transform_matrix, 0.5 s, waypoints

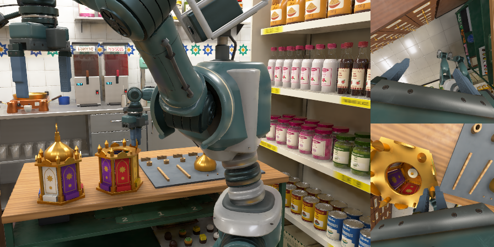R 480 -359 189, 0 0 -100, -38 -92 0, 16. L 305 359 484, 0 0 -100, 0 -100 0, 110. Base. Camera -164 897 538, 31 -93 -19, -95 -32 -1
right matrix: 0.925 -0.380 0.000 0.480 -0.380 -0.925 0.005 -0.359 -0.002 -0.004 -1.000 0.189; gripper: 0.016
left matrix: 1.000 0.001 0.000 0.305 0.001 -1.000 0.000 0.359 0.000 0.000 -1.000 0.484; gripper: 0.110
base: 0.000 0.000 0.000

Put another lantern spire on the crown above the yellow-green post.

right matrix: 0.925 -0.380 0.000 0.480 -0.380 -0.925 0.005 -0.359 -0.002 -0.004 -1.000 0.178; gripper: 0.000
